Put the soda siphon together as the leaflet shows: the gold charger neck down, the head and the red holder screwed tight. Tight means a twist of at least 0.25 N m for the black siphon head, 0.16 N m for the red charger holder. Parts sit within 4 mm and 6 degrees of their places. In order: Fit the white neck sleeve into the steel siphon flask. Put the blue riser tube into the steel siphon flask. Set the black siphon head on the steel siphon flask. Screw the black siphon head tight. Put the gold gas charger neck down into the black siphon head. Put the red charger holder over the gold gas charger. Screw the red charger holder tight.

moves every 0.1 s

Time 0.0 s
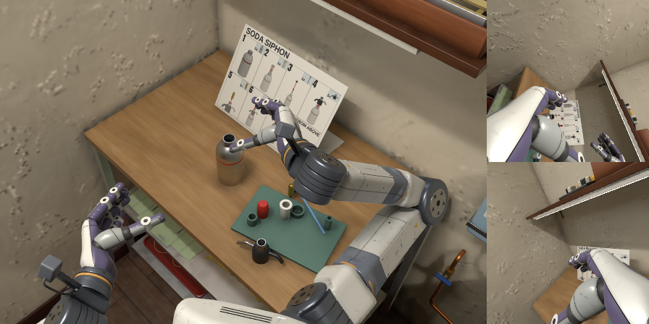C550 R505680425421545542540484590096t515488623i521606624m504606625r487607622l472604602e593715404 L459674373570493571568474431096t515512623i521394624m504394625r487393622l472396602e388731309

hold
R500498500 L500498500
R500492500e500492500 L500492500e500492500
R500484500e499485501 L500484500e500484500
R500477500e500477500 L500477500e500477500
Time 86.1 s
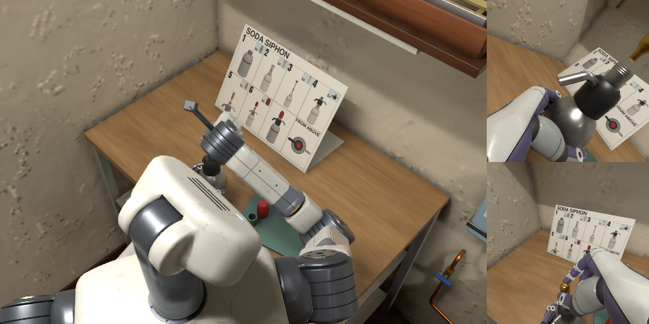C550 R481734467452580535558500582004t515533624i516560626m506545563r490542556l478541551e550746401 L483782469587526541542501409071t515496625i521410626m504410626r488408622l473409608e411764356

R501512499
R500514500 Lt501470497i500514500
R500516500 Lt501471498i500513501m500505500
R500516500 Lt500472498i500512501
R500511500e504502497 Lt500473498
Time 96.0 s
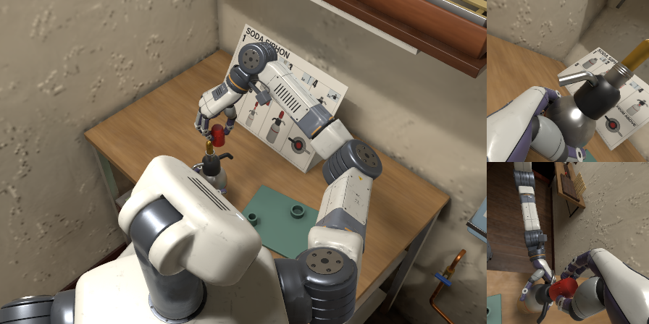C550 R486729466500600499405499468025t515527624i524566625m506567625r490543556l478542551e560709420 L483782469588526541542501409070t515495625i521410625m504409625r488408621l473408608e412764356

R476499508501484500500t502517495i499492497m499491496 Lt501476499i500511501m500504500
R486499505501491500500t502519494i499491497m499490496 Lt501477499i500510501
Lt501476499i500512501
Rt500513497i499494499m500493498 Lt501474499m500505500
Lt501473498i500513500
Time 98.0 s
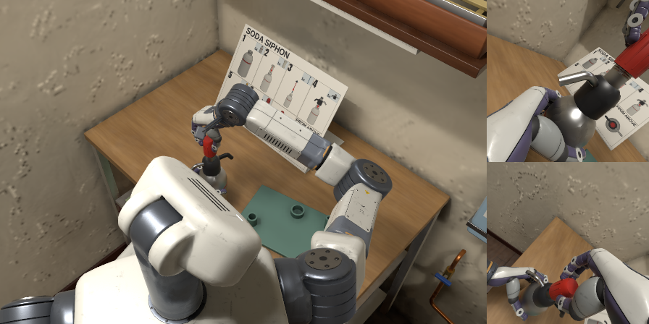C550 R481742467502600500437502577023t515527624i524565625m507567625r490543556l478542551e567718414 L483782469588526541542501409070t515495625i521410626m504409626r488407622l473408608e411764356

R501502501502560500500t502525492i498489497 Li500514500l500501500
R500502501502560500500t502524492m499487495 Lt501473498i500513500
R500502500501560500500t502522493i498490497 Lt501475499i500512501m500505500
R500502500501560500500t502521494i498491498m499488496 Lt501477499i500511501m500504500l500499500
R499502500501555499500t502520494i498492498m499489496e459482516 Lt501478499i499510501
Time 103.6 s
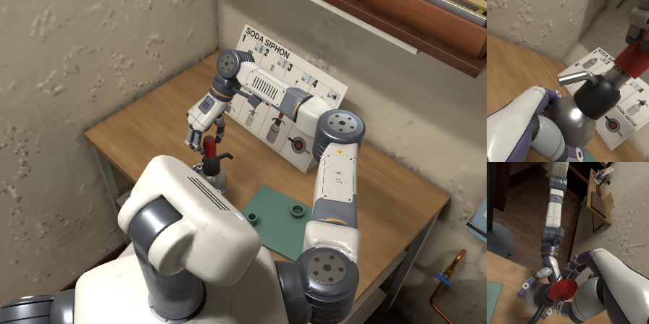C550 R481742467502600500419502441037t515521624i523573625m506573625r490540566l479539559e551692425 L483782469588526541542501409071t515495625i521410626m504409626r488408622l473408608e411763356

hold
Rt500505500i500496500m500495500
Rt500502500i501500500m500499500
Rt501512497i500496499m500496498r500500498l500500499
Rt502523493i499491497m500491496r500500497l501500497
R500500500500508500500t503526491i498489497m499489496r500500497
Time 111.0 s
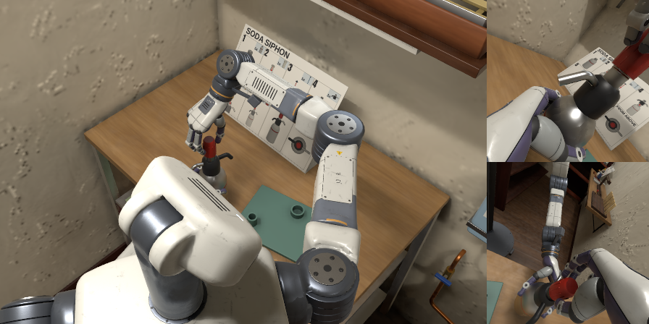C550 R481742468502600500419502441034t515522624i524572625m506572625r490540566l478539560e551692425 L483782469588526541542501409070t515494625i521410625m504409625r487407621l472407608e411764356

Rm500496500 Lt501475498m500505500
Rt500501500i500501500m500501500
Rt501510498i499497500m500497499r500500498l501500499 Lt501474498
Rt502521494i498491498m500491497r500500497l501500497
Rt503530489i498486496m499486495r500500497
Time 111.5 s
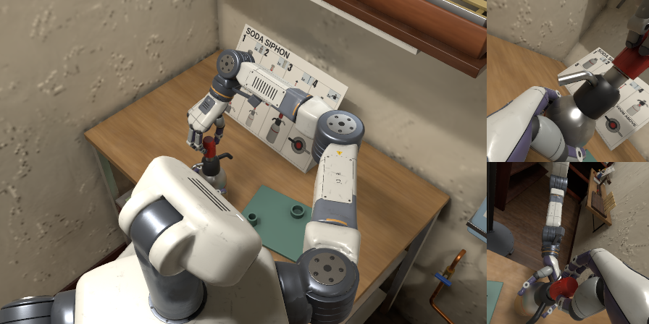C550 R481743468502600500419502441025t516528624i523568625m506568624r490540564l479539558e551692425 L483782469588526541542501409070t515494625i521409625m504409625r487407621l472407608e411764356

Rt502527490i499488496m499488495r500500497l501500497
R500500500500505500500t502526491i499487497m500488496r500500497
R500500500501525500500t502523492i499489497r500500497l500500498
R500500500501545500500t501515496i499493499m500493498r500500497l500500498e545496487
R501500500502553501500t501512497i499495499m500494499l500500498e549487484
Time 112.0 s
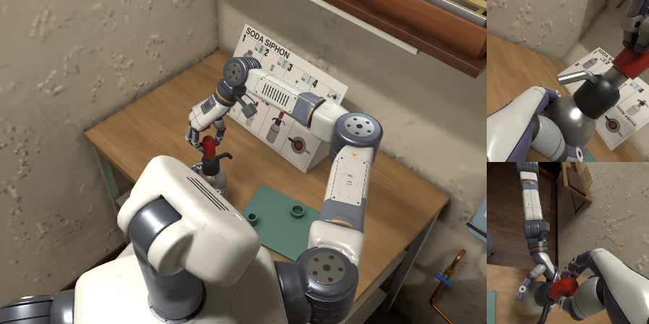C550 R481743468503600500403503477024t515528624i524567625m506568625r490540559l479539554e560692423 L483782469588526541542501409070t516494625i521409625m504409625r487407621l472407608e411764356

R501500500502552501500t501510497i499496499m500495499r500501497l500501498
R499501500501547501500t501509498i499496499m500495499l500501498e529476487
R499501500501543501500t501508498i499497499
R500500500501540501500r500501499l500501499
R500500500501538501500t502509498l500501499e502476497
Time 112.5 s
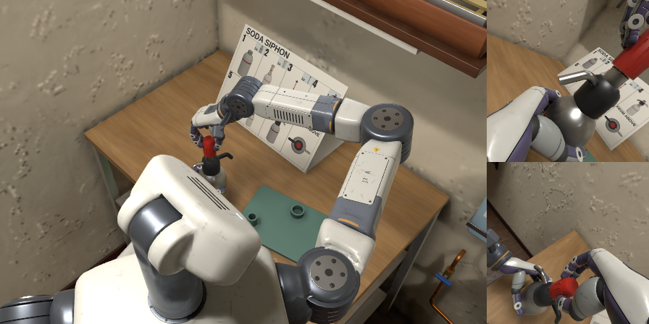C550 R481743468502600500414502552025t515527624i524567625m507568625r490541557l478541552e573681418 L483782469588526541542501409070t516494625i521409625m504409625r487407621l472407608e411763356

R500501500500538500500t502511497i499496499r499501499l500501499
R500501500500537500500t502512497i499495499m499494498r499501499
R500501501501540500500t502513497r500502499e486489505
R500500501501545500500i499494499m499493498
R500500501501551500500t501513497
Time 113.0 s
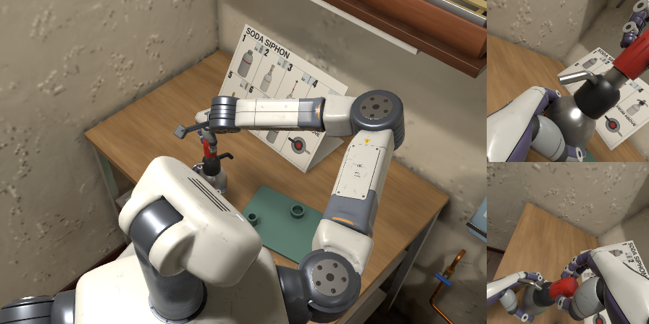C550 R481743468502600500468501595025t516528624i524568625m506568625r490543556l478542551e567674420 L483782469588526541542501409070t515494625i521409626m504409625r487407621l473407608e411764356

R500501501501556500500e460498514
R500501501502559500500
R500501501502560500500t501511498i499495499m500494498e448502513
R500501500501559500500t501510498m500495498
R500501500501559499500t501509498i500496499
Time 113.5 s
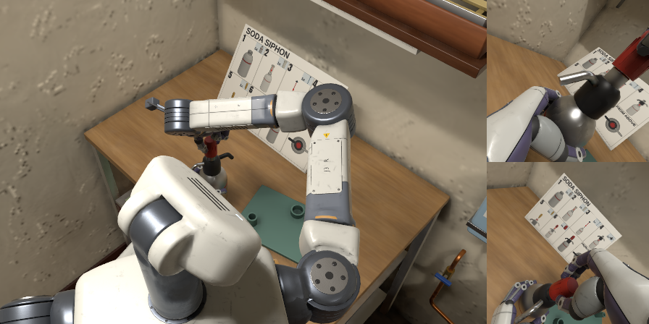C550 R481743468501600500563499578025t515527624i523567625m506568625r490543556l478542551e545675426 L483782469588526541542501409070t515494625i521409626m504409625r487407621l473407608e411764356

R500501500501560499500t501508498i500497499m500496498e451514504
R500501500501560499500t501507498i500498499e452506500
R501501499501560500500t501506499m500497499e453496497
R501500500501559500500t501509498i499497499m500496499e455495495
R501500500501554500500t501515496i499494499m500494498e463500494
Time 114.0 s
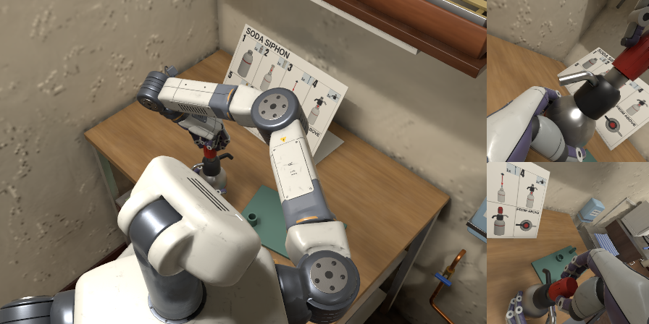C550 R481743468502600500599498486026t515526624i524567625m506568625r490543556l478542551e521677425 L483782469588526541542501409070t515495625i521409626m504409626r487407621l473407608e411764356

R500500500501534500500t502517496m500493498
Ri499494499
R501500500t502515496
Rt502513497
Rt501510498i499496499m500495498
Rt501505499i500498499m500498499
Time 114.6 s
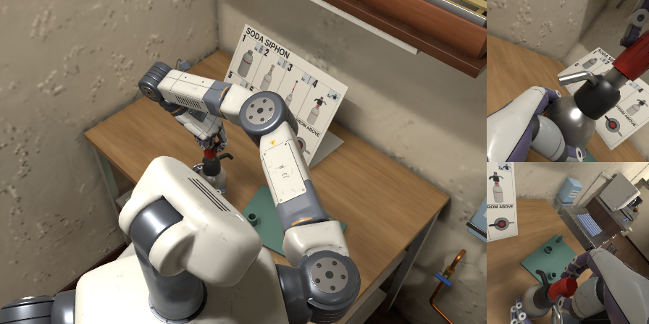C550 R481743468502600500594498466025t515527624i524567625m506568625r490543556l478542551e516678424 L483782469588526541542501409070t515495625i521409626m504409626r487407621l473407608e411764356

Rt500501500i500501500m500501500
R501501500499484500500t500498500i500503500m500503500
R501501500499462500500t500497499i500505500m500505500e518480501
R501500500499447499500t500497499m500504500
R501499500499442499500m500502500
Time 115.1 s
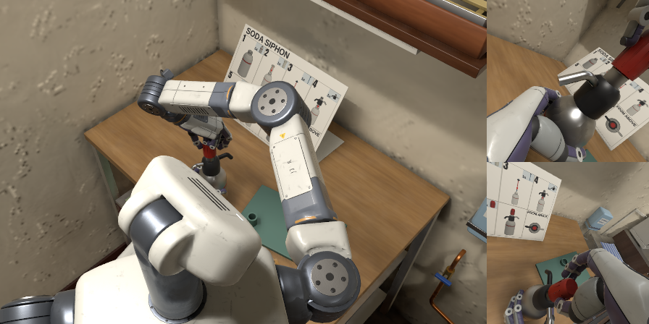C550 R481743468503600500598497518035t515522624i524572625m506573625r490543556l478542551e522672425 L483782469588526541542501409070t515494625i521409626m504409626r487407621l473407608e411764356

R500500500499441500500t500499500
R500500500498441500500e541479497
R500499500498441500500r500498502l500499502
R499499500499441500500r500499504l500499503e547485493
R500500500499441500500t500499500r500498507l501497504 Lt500475498i499513500r501506501l501501500
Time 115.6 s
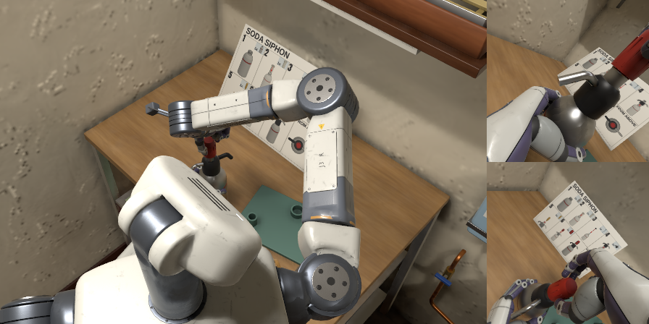C550 R481743468503600500535499594036t515521624i524572625m506573625r490542559l478541553e543662423 L483782469588526541542501409070t515495625i521409626m504409626r487407621l473407608e411764356

R500500500499442500500i500501500l501499505e550496489
R500500500499443500500r500500504 Ll500503501
R500500500498443501500r500500502l500500503e541502488 Lr500505500l500501501
R500500501498448501500r500500502e530498489 Lt500477499i500511501r500504500l499500500
R500499502499458501500l500500502 Lt500479499m501504500l500501500
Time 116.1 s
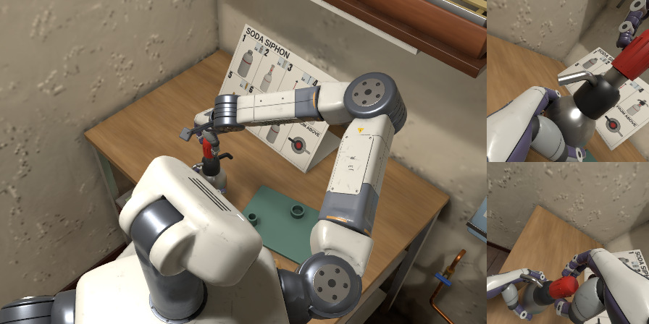C550 R481743467503600500443502582037t515521624i524573625m506573625r490541565l478539558e563661418 L483782469587526541542501409070t515495625i521410625m504409626r488407622l473408608e411764356

R500499502499465501500r500499501 Li500510501
R500500502499468501500r500499501 Lt500477499i499512501
R500500502500467501500e516535502
R500500501500466500500e514549504 Lt500475498i499513500m500505499r500505500
R501500501499465500500e507553505 Lt500473498i500514500
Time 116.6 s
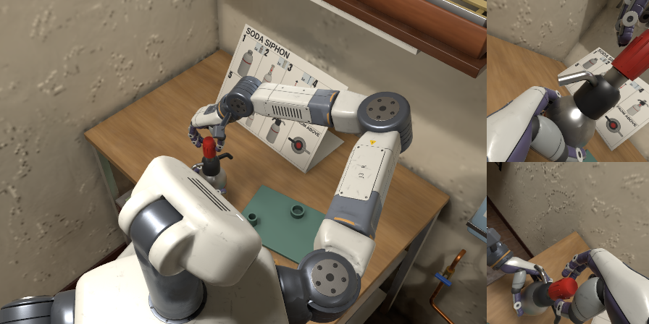C550 R481743468503600500408502538037t515521624i524573625m506573625r490540566l478539559e570674418 L483782469587526541542501409070t515495625i520410625m504410625r488408622l473408608e411764356

R500500501499461500500e496552507
R500500500499453500500e480550510 Lt500474499i500512501
R500501500499447500500 Lt500477499i500511501m500504500
R500501500499444500500 Lt500478499i500510501
R499500499499450500500 Lt500475499i499512501
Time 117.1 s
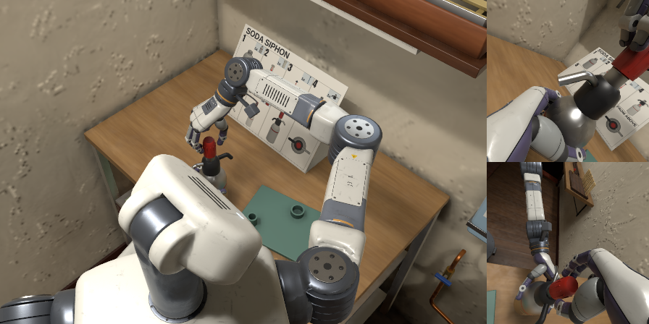C550 R481743468502600500410502456037t515521624i524573625m506573625r490540566l478539559e560693423 L483782469587526541542501409071t515495625i521410626m504409625r488408622l473408608e411763356

R498499499499469499500 Lt500474498i499513500
Lt500472498i500514500m500505500
Li500514500r501505500
Li500513501
Lt500474498i500512500r500505500
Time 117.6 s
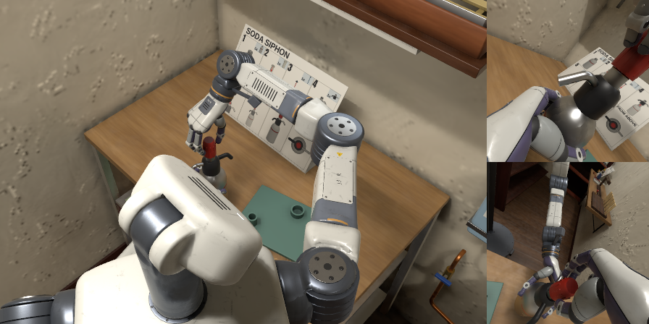C550 R481743468502600500419502441037t515521624i524573625m506573625r490540566l478539559e551694425 L483782469587526541542501409070t515495625i521410626m504410626r488408622l473408608e411763356

hold
R500500500t500504500i500496500m500496500
Lt500476499i499510501m500504500
Ri500496500m500496500 Lt500478499
Rt500503500i500497500m500497500 Lt500479499i500510501m500503499
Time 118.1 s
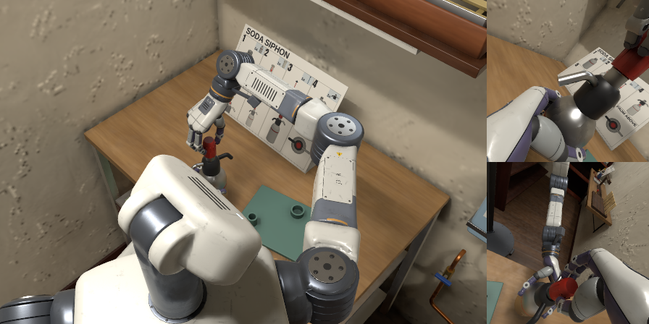C550 R481743468503600500419502441029t515524624i524568625m506568625r490540566l478539559e551694425 L483782469587526541542501409071t515495625i521410626m504409626r488408622l473408608e411763356

Ri500499500m500499500 Lt500477499i500512501m500504500
Rt501517496i499493498m499492497r500500498l501500498 Lt500475499
Rt502524492i498489497m499488495r500500497 Lm500505500
Rt502521493i499491497m500490496l501500497 Lt500473498i500514500m500505499
R500500500500508500500t501519494i499491498m500489497r500500497 Lt501471497i500515500
R500500500501530500500t501518495r500500497l500500498
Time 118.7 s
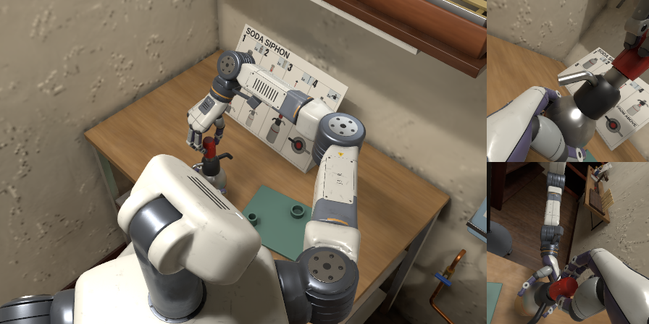C550 R481743468503600500415502448024t515528624i524566625m506567625r491540562l479540556e552694425 L483782469588526541542501409070t516495625i521410626m504410625r488408622l473409608e411763356

R500500500502548500500t501516495i499492498m500490497r500500497l500500498e548497486 Lt500473498i499512500l501500500
R501500500502553501500t501515496i499493498m500491497r500500497l500500498e548491484 Lt500476499i499511501m500504500
R501500500502550502500t501514497i499494499m500492498l500501498e538480486 Lt499479499i500510501
R500500500501546501500t501513497r500501497l500501498 Lt500481500i500510501m500503500r500505500l500499500
R499500500501543501500t502511497i499496499m500493498l500501498 Lt500480500i500511501
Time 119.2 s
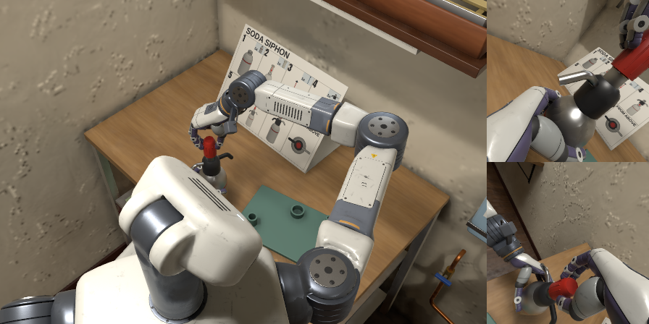C550 R481743468503600500404503529024t515527624i524566625m506567625r491540558l479541553e571687419 L483782469588526541542501409071t515495625i521409626m504409625r488407622l474407608e411764356

R499501500501541501500t501508498i499497499m500495498l500501498e509478495 Lt500478499i500512501m500504500
R501501500501540501500t501506499i499498500m500496499r499501499e502476498 Lt500474498i500514500m500505499
R501501500501539500500t501506499i499499500 Lt501470497i500516500m500507499r500506500
R500501501501539500500r499502500
R499501501501544500500r500502500e482495508 Lt501472498i500514501m500505500
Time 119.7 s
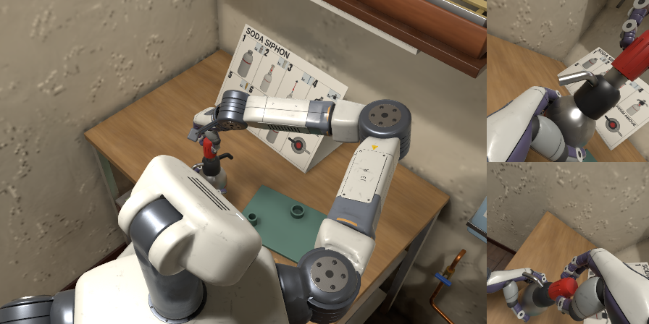C550 R481743468502600500445501583025t515526624i524567625m507568626r490542557l478541551e571679419 L483782469588526541542501409070t515495625i521410625m504409625r488407622l474407608e411763356

R500501501501549500500t501505499r500501500 Lt500474498i500513501
R500501501501554500500m500496498l500500501e463496514 Lt500476499i500512501
R500501501501558500500r500500501
R500501501501560500500e450499514 Lt501474498i499514500
R500501500501560500500t501507498i499497499 Lt501472498
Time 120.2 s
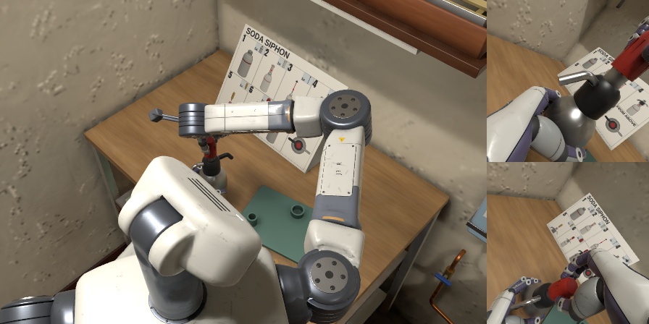C550 R481743468501600500536499593026t515526624i524567625m507567625r490543557l478541552e554678424 L483782469588526541542501409070t515495625i521410625m504409625r487407622l474407608e411764356

R500501500501560500500t501509498m499496499r500500499l501500499 Li500515500
R500501500501560499500t501510498e448505505 Lt501473498i500514501
R500501500501560499500t502513497i500495499m499494498l500500499e446498502 Lt501474498i500513501l499500500
R500501500501560499500t502514497e448491498 Lt501475499i500512501
R500501500501560500500t502514497i499494499m500493498r500501499e453492495 Lt501475498
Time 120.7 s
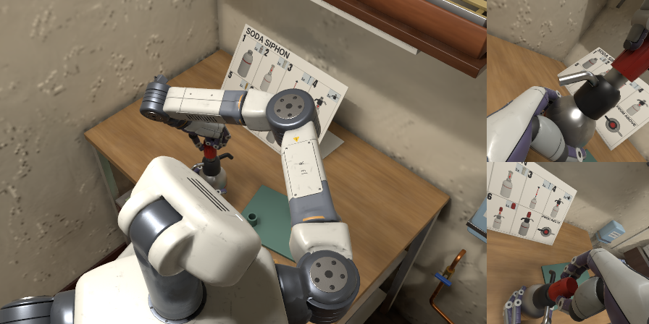C550 R481743468502600500599498516024t515527624i524566625m506566625r490543556l478541551e528679426 L483782469588526541542501409070t515495625i521410626m504409625r487408622l473408608e411764356

R501500500501560500500e456497494 Lt501474498i500514500
R500500500501544500500t502512497m500494498 Lt501472498l500501500
R500500500501522500500t502511498i500496499m500495499
Rt502508498i500497499m500496499 Lt501473498i499512501
Rt502506499i500498499m500497499 Lt500475499
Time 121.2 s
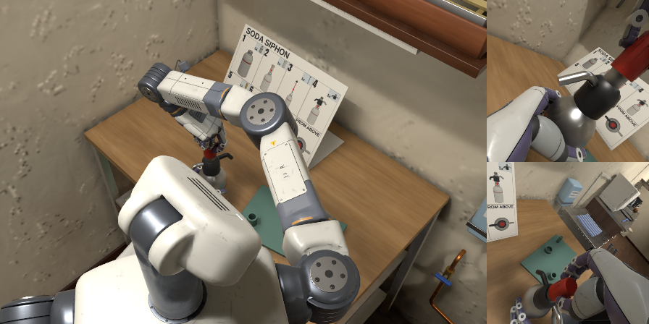C550 R481743468503600501594498466025t515526624i524566625m506566625r490543556l478541551e516679424 L483782469588526541542501409070t515495625i521410626m504410625r487408622l473408608e411764356

Rt502505499i499499499m500498499r500499501l501500501
Rt501503500i500499500m500499500
Rt500501500i500499500r499500500l500500501 Lt501471497i500514500
R500500500500494500500t500499500i500501500m500501500r500501499l499500499 Lt501469497i500515500m500506499
R500501501499476500500t500497500i500503500m500503500e509486500 Lr501506500
R500501501499458500500t500496500i500505500m500505500 Lt500471497i500514500
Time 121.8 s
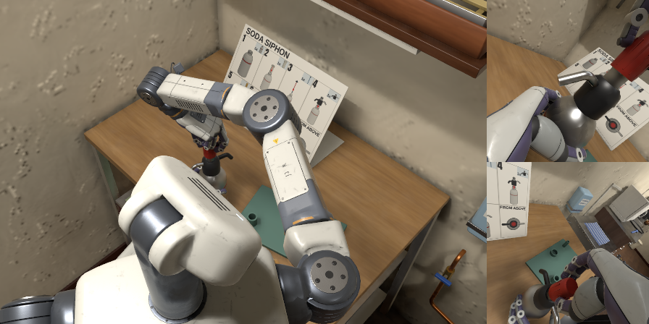C550 R481743468502600500599498487030t515523624i524568625m506569626r490543556l477541551e517677425 L483782469587526541542501409070t516495625i521411626m504410625r488408622l473409608e411764356

R501500500499449500500 Lt500473498i500512501m500504500
R501499499499447500500t500499500i500503500m500504500r500498503l501500502 Lt500474499i500511501
R500499500498446500500m500502500r500499503l501499503e534477498 Lt500476499i500510501m500503500r500505501
R499500500499446499500i500501500r500498506l501498506 Lt500477499
R500500500499447499500l501499503 Lt500474498i500513500m500504499
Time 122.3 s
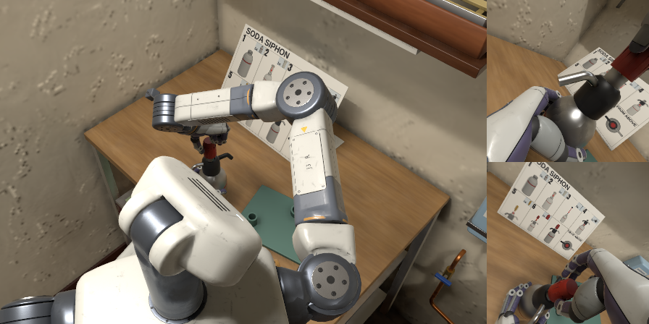C550 R481743468503600500570498572036t515521624i524572625m506573626r490541561l478540555e533666424 L483782469587526541542501409071t515496625i521410626m504410625r488408622l473409608e411764356

R500500499499446500500e544487494 Lt500472498i500514500m500505499r500504500
R501500500498447500500r500500502l500500502
R500500500498446500500e547496491 Lt500473498i499512500
R500500500499446500500r500500502 Lt500475499i499511501m500504500
R500499500499448501500r500500502l500500502e541502489 Lt500476499i500510501
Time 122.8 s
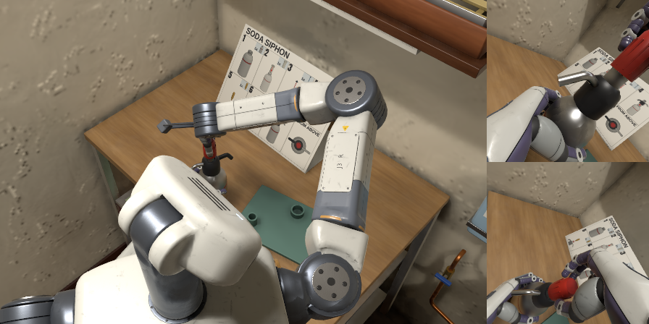C550 R481743468503600500484500599036t515521624i524572625m506573626r490541564l478540558e555663421 L483782469588526541542501409071t515496625i521410626m504410625r488408622l473409608e411763356

R501500500499453501500 Lt500478499m500503500
R501500501499458501500r500499501l501500501e523499491 Lt500477499
R500500501499462501500 Lt500474498i500513500m500504499
R500499502499465501500
R500499502499467501500e513520500 Lm500504500
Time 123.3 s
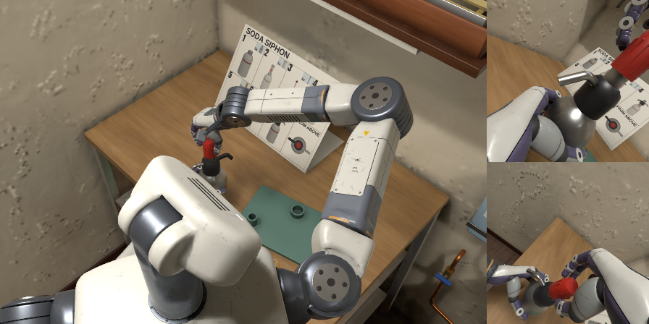C550 R481743467503600500424502565036t515521624i524572625m506573626r490540566l479540559e567664418 L483782469588526541542501409070t515495625i521411625m504410625r488408622l473409608e411764356

R500500502499468500500e515538502 Lt500476499i500511501
R500501501499465500500e513552503 Lt500478499i500510501
R501501501499462500500e504558505 Lt500479500i500509501m499503500
R501501501499458500500e492550506 Lt500478499i500511501
R501501500499452499500 Lt500475499i500512501m500504500
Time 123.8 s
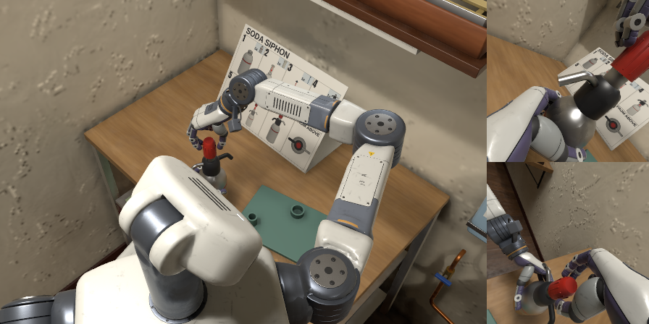C550 R481743468503600500400503506036t515521624i524572625m506573626r490540566l479540559e570686420 L483782469587526541542501409071t515496625i521410626m504410625r488408622l473409608e411764356

R499500499499456500500 Lt501472498i499514500m500505500
R498499500500473501500 Lt501470498
hold
R501500500 Lt501472498
R501500500500500499500 Lt501473498i500512500
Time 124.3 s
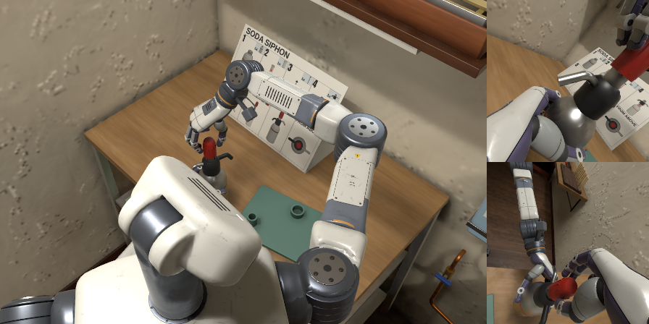C550 R481743468502600500404502473036t515521624i524572625m506573626r490540566l479540559e562692422 L483782469587526541542501409070t515495625i521410626m504410626r488408622l473408608e411764356

Lt501474498
Lt500476499i500511501m500504500
Rt500504500i500497500m500496500 Lt500478499i500510501m500503500
Rt500505500i500490500m500494500 Li500509501
R500500500500501500500t500505500i500496500m500494500 Lt500476499i500512501
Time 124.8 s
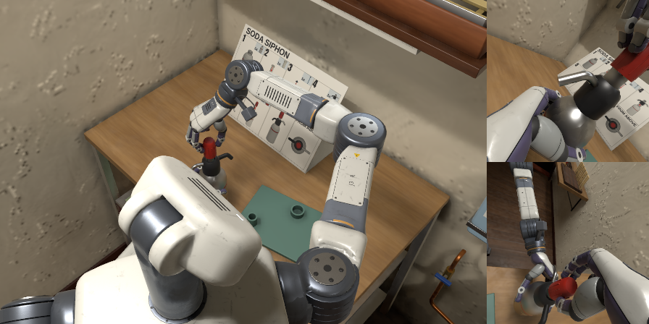C550 R481743468502600500404502473028t515525625i524567625m506568626r490540566l479540559e561691423 L483782469587526541542501409071t515495625i521410626m504410626r488408622l473408608e411764356

R500500500t500505500i500495500m500494500 Lt500474498m500504499
R501500500500501500500t500503499i499498499m500498499 Lt501473498i500514500m500505499l501500500
R501500500500516500500t501510498i499494499m500496498r500501498l500500499 Lt501471497
R501501501501535500500t502515496i499493498m500494497r500500497l500500497e525489491 Lt501472498
R501500500502544500500t502515496i499493498e529478489 Lt500474499i500512501l500499500
